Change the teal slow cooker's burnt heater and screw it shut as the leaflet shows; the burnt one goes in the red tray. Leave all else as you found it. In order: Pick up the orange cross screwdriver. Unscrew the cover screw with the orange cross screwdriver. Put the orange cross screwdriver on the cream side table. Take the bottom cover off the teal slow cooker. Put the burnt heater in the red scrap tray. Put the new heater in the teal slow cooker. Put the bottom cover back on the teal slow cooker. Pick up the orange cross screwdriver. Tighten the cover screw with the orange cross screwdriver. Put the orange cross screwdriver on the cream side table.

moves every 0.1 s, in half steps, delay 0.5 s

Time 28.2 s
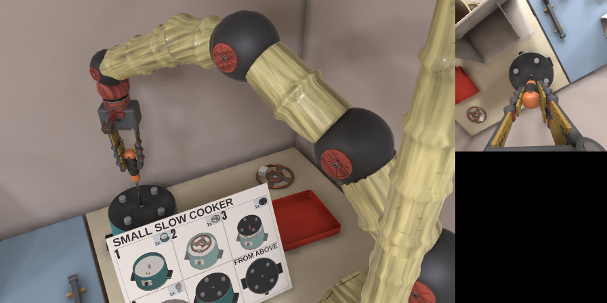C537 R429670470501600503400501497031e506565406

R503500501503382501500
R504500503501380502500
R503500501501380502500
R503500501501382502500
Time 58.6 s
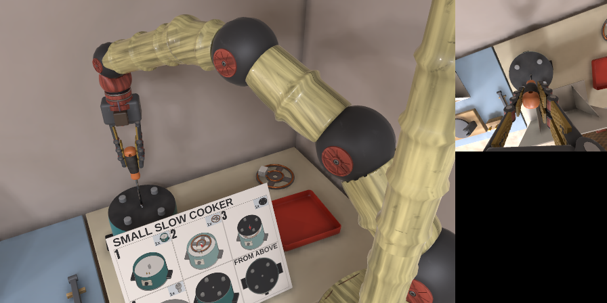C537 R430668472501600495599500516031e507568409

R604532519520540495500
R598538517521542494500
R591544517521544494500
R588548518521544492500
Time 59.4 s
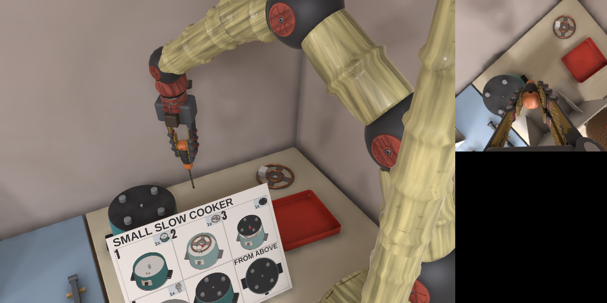C537 R467669478505598517596500472031e528549399

R568574537516538487500
R564578537514536488500
R555576533512530489500
R540572527511522490500
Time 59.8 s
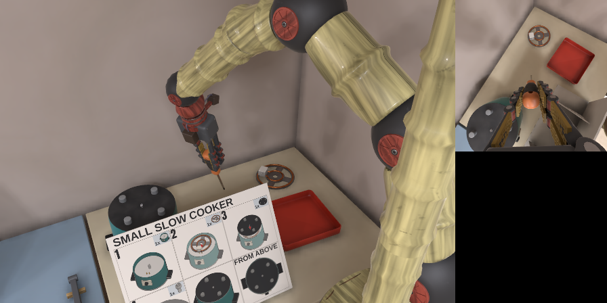C537 R484681482518595527583500444031e529551400

R524562517507514492500
R511550508503508496500
R496532497500504500500
R487522488498502505500
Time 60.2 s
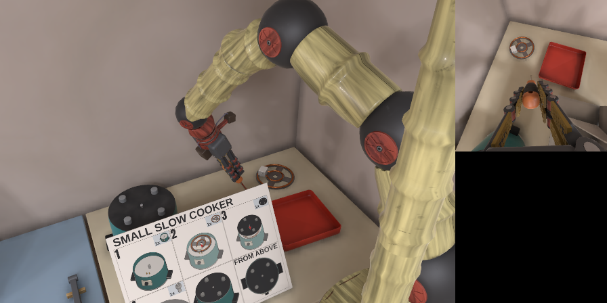C537 R497696489534590529566500425031e525561409

R479522481494500510500
R475530477489500514500
R473538478488500517500
R470546477487500518500
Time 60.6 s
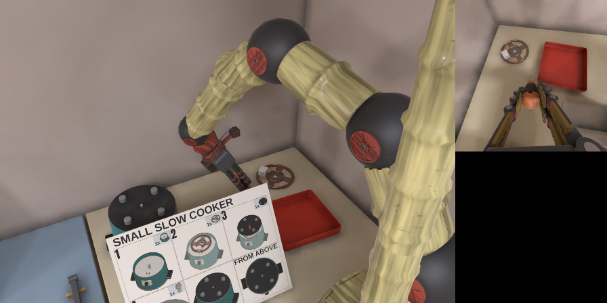C537 R501709492540587528558500419031e521572416

R473552478485500519500
R474556480485500519500
R480556483488498520500
R484556486488498520500
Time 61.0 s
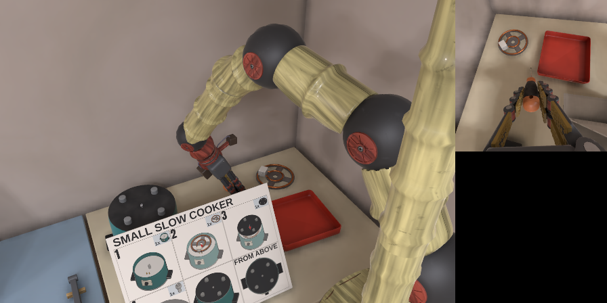C537 R496714489535590525558500418031e519574416

R490552489488500517500
R493548495489500514500
R496540497491500513500
R499528498494500510500
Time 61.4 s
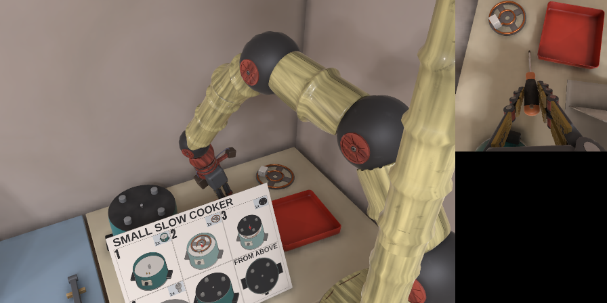C537 R490725485525595517557499418031e517578419

R501512497496500506500
hold
hold
R504500498499502503513
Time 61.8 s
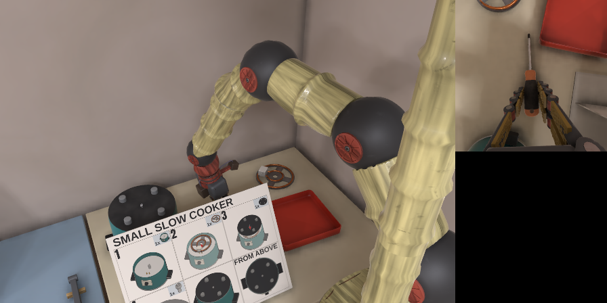C537 R488736483515598510558500418031e517584424

hold
R504500498498500501500
hold
R503496501
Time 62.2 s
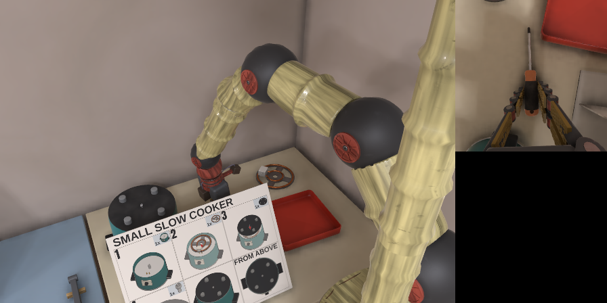C537 R487739483512599509558500419031e518586425

hold
R502488499
R502458499499498503500
R499422498499494503500
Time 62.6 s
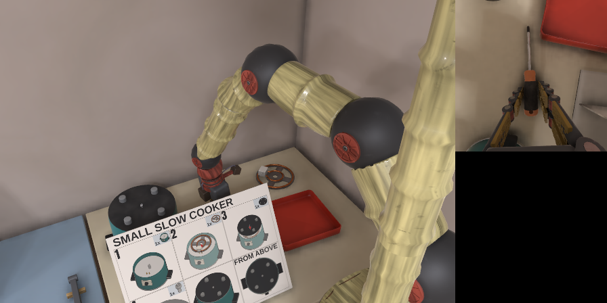C537 R487739483512599508558500418039e518587426

R491392496497488504500
R480382488496480504500
R461386480496474504500
R444396473493470504500
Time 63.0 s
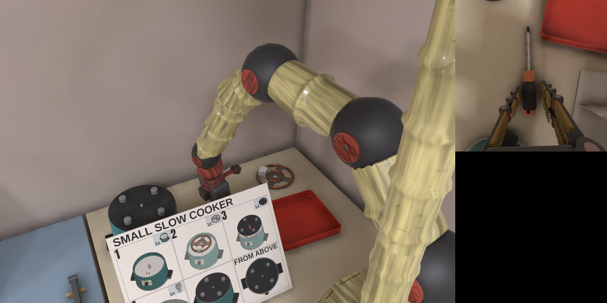C537 R487738483512599508558500419044e518586426

R424412465493468504500
R411428458491468505500
R403448450491470505500
R400464450491470505500
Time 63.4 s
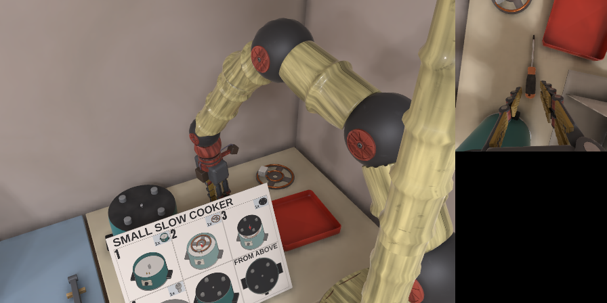C537 R484718481508599508566501425044e522573420

R407482453493474504500
R418494461496480504500
R437506469496486504500
R456510475497492504500
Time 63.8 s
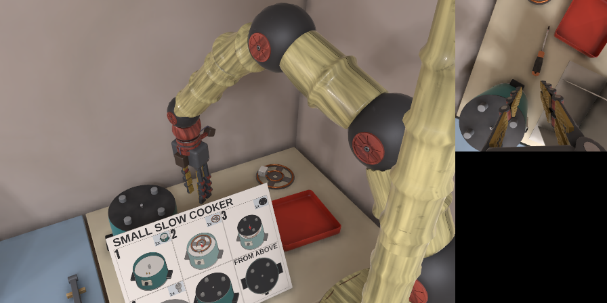C537 R468701474503600505581500441044e521564412

R478506488499496503500
R495500494
hold
hold
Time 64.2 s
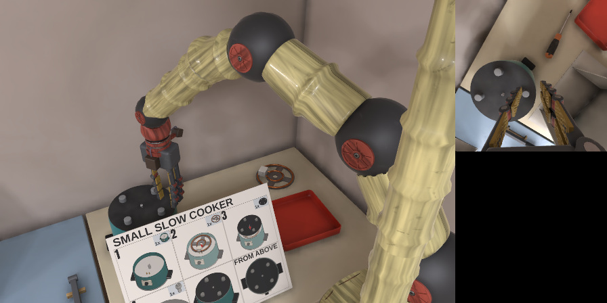C537 R449699466501600501589499455044e513566408

R503512501
R502528499
R504536498
R502526499
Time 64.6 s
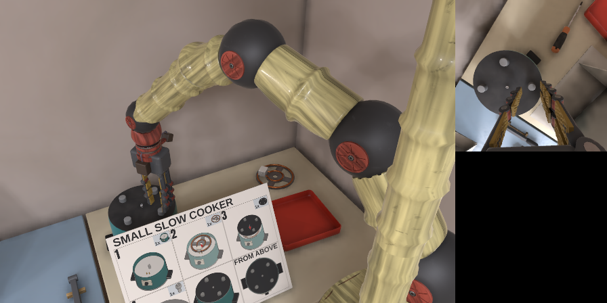C537 R445700464500600500591500458044e510569407

R504512498
hold
hold
hold
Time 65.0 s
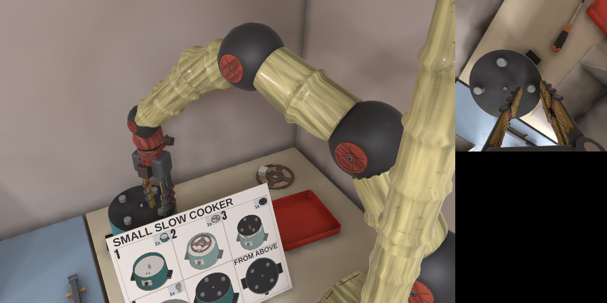C537 R445704464500600500591500458044e509570408

R503498501500500500460
R503498501500500500460
R504496500500500500460
R504496498
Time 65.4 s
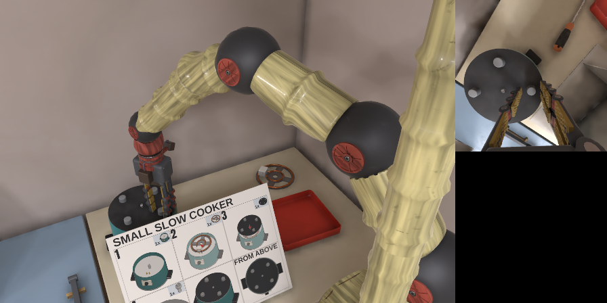C537 R445707464500600500591500458044e508572409

hold
hold
hold
R502496499500500500462
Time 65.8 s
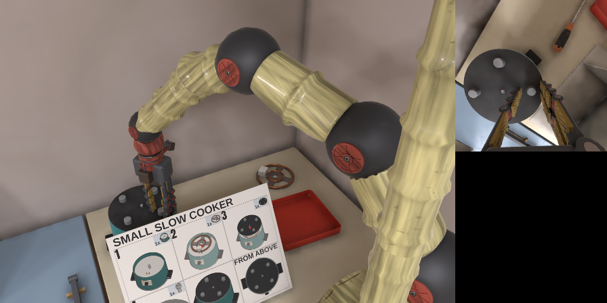C537 R445708464500600500591500458044e508572409

hold
hold
hold
hold
